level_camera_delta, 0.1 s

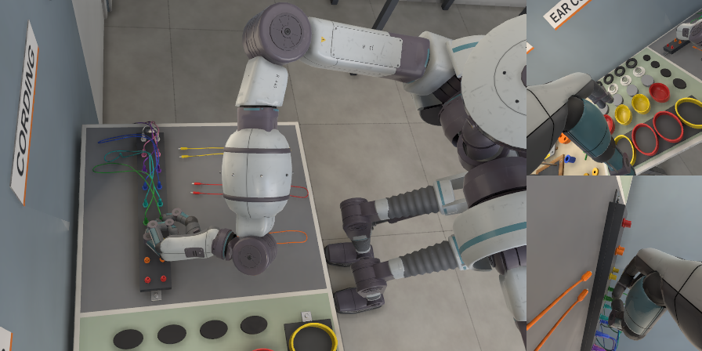R -45 1023 405, -50 38 78, -84 -3 -53, 0, tips 22 48 133, 27 69 136, 9 55 79. L 377 815 -39, 0 100 0, 99 0 11, 119, tips 21 14 152, 30 -130 154, 6 -130 154. Base. Camera 1068, 17 87 46, 98 -19 0

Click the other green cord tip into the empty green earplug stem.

R501495499500500500501t500496500i499504500m500500500 L500500500 B500500500
